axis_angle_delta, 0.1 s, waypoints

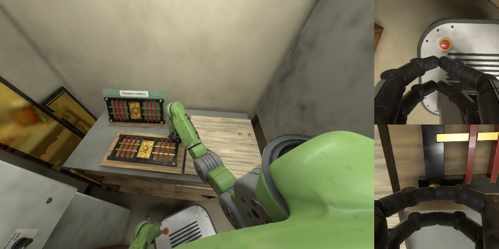R 544 -147 811, 1 0 -100, 48 87 1, 0, tips 18 -6 127, 18 4 128, -18 5 130, -18 -5 130. L 157 157 492, 0 0 -100, 0 -100 0, 0, tips 18 9 146, 18 -4 146, -18 -6 146, -18 7 146. Base. Head -22 50. Camera 98 -28 1498, 59 -24 -77, -38 -92 0

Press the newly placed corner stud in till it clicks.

right position: 0.0 0.0 -1.1; rotation: -0.92 0.40 0.02 0.2; thumb: 0.0 1.5 -1.0; index: 0.0 -2.3 -1.5; middle: 0.0 -2.4 -1.9; ring: 0.0 2.4 -1.9
left position: 0.1 -0.1 0.0; rotation: 0.26 0.97 0.01 0.1; thumb: 0.0 -0.2 -0.1; index: 0.0 0.3 -0.2; middle: 0.0 0.4 -0.1; ring: 0.0 -0.4 -0.1
base: 0.0 0.0 0.0
head: 0.8 0.0
